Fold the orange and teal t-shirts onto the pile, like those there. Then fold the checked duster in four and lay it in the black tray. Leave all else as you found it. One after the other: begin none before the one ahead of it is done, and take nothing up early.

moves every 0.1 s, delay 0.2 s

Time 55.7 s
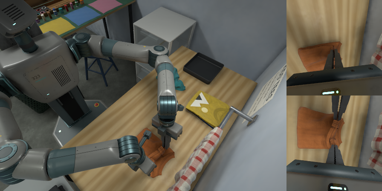C555 R506692285529596497570477432003e402620278 L527692309507596471575476438005e518637413

hold
hold
hold
hold
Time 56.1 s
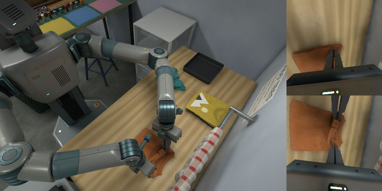C555 R507698284531595495569474432003e402624278 L528698308508595470575475439005e518642413

hold
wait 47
R501499499500500500527 L501499498500500500525
R503499497 L503499496
R505499495 L505499494
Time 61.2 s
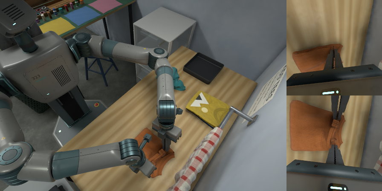C555 R507698284531595495569474432003e402624278 L528698308508595470575475439005e518642413

R504499495 L505499494
R503499496
R502499497 L502498497499500499500
R508500493498500497500 L508499493498500497500
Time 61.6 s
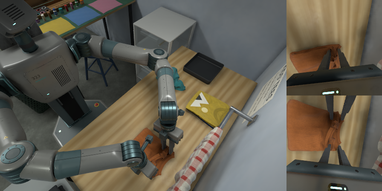C555 R509698283530595495569475432030e404625279 L529698306508595470575475439030e518642411

R514502487496501495500 L515501488496499495500e498501492
R516502485495501494500 L517502485495499494500e498502492
R513500486495502494500 L514500486495498494500e498502495
R506492491495501495500 L509492491496499495500e499501497
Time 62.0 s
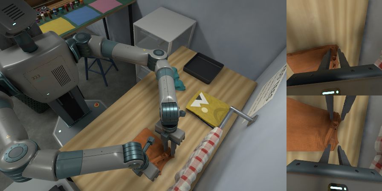C555 R512698280532594493568472433030e405626280 L532698304510594468574472439030e517642410

R500483496496501496500 L504482495496499496500e500496499
R494476499497499497500 L501476498497498497500e501491500
R490474500497497498500 L499474500498496499500
R486478501496493499500 L497479501500492502500
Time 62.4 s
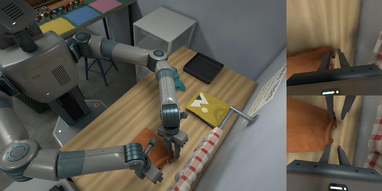C555 R515697277538592488565464433030e405625280 L537697300516592464574464442030e517642409

R482482503495488501503 L496481501500488505503
R476486506494485502500e482485486 L493485501501485508500
R471488510493483502503 L491487502501483509500
R467488513493482502500 L488488503501482509500
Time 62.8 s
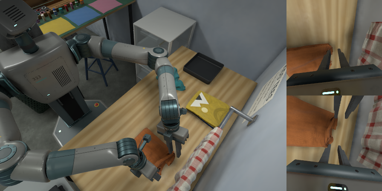C555 R512689277540591486569460440033e400620277 L536689300518592464578465449033e517638409

R463490516493481503503 L486490504501482509505
R463491518493480504500 L484491502502481510500
R463492519492480504500 L484493501502480511500
R467495519492479504500 L484495499502479510500
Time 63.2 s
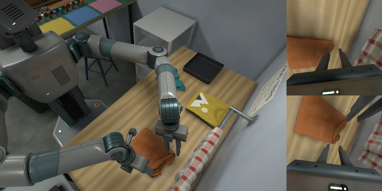C555 R501686281541590487581458460039e391614271 L533685301515594468591474467038e516635407

R472497518492479504503 L486496498502479509504
R478498518492479504500 L486497496503479507500
R481499517492479504500 L486499494504478505500
R482500517492479504500 L486500492505478503500
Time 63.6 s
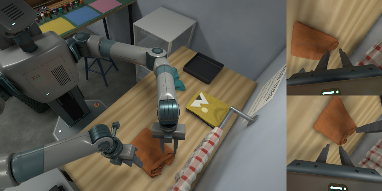C555 R490684288540591488590459485042e384609267 L528684301510596474599486490042e515634402

R483501516492479504503 L484501491505478503500
R484501515492479504500e498494501 L484500490505478503500
R486501513492480504500 L483501489505479503503
R487501512492481504500 L484501489505480503500
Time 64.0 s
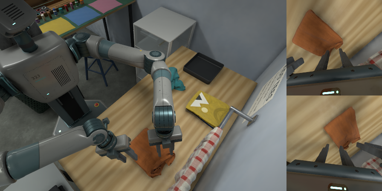C555 R484684293539591488592463513045e382607266 L523684298511598482598492515042e512632395

R489502511493482504500 L484502488504481503500
R490502510493482503500 L484502488504482502500
R491502509493483503500 L484502488504483502500
R493502507494484503500 L485502488504484502500
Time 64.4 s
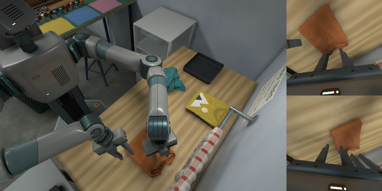C555 R480685298537592488588470537045e381605267 L518685294511599490592494539045e507631385

R494502506494486503500 L486502488503484502500e482497473
R496503506495487503500 L487503488503486501500
R497504507495488503500 L487504488503487499500
R500506508496489503500 L486506488504488498500
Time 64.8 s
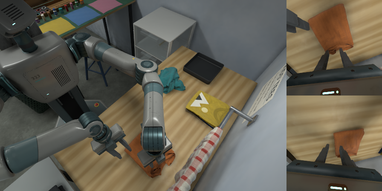C555 R478686300536593488579476556045e381605267 L513686290509600497582494556045e501631376

R503509509496490503500 L486509488504489498500
R506511510496490503500 L486511488504489498500
R506511510496491502500 L487511488504490498500
R504507508 L490507492
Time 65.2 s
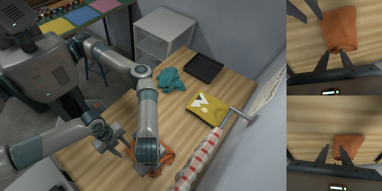C555 R478688303534593488572482568045e384605268 L508688286511599504573490568045e495631368

R502503504499497500500
hold
R500499501
hold
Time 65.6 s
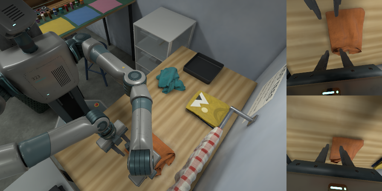C555 R479691305533594488566486574045e387607270 L505691282512599508566486574045e489632361

hold
hold
R499505502 L498505503
R500511503501500501503e505507500 L497511505500499499500
R501518505502500501500e507512500 L496519508
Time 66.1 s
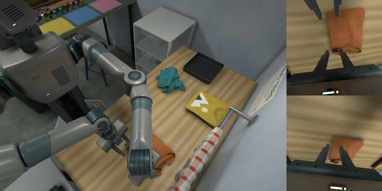C555 R480691305533594488566486574045e387607270 L505691282512599508566486573045e489632362

R502521505503500501500e507514500 L496523509501499499500
R501521505e507516500 L495523509
R500518504502499501500 L496519507
R499511503 L497511505
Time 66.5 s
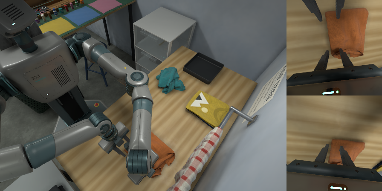C555 R480697306532594490566485574048e389610270 L504698284513599509566485574045e491635364

L498505504
hold
hold
hold
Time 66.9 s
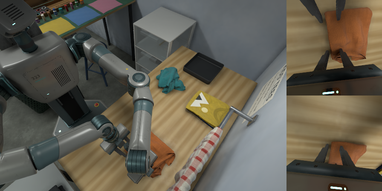C555 R480701307532595492566484574048e390613270 L503702286513599509565485574045e493638365

hold
R500500501 L499501501
R500501501 L500502501
R501502501 L500504501
R501503500 L500505501
R501503500 L500505501
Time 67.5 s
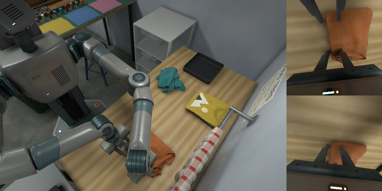C555 R480702307532595492566484574048e390613270 L503703286513599509565485574045e493638365

R500503500 L500505501
R500503500 L500505501
R501502500
R501502500
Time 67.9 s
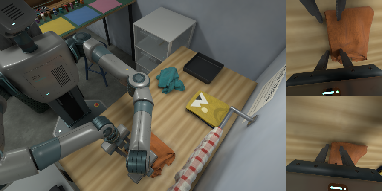C555 R481703307532595492566484574048e390614270 L504704286513599509565484574045e493639365

L500504501
R501502500
L500505501
R502503501 L500505502
R502503502500500500494 L501504503500500500497
R503502503 L502504504
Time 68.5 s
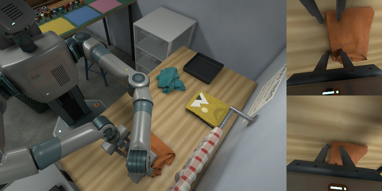C555 R481703307531595492566485574048e391615270 L504704286513599509565485574045e493640365

R503502503500500500495 L503504505500500500494
R504502504 L503504505
R503502503500500499494 L503504505500500500494
R503502504 L503504505
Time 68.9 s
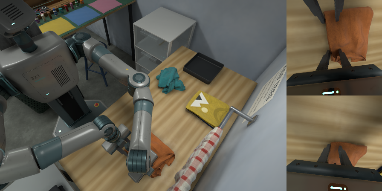C555 R482703308531595492566485574037e392615270 L504704287513599509565485574036e493640366

R502502503500500500495 L503504504500500500495
R503502504 L503503504
R503503503499500501494 L503504504500501501494
R503503504 L503504505
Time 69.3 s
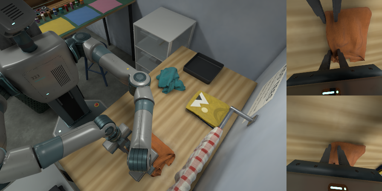C555 R483703309532594492566484574026e392615271 L505704288514599509565484574026e494640367

R502503503500500500495 L503504504500500501495
R502503503500500500500 L503504505
R502503502500500500492 L502504504500500500492
R501503502500500501492 L502504504500500500492
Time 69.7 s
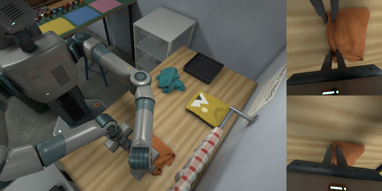C555 R484703310532594492566484574017e394615272 L506704289513599509566484574017e495640368

L501505502500500500495
L501504502500500500495
hold
R500504501
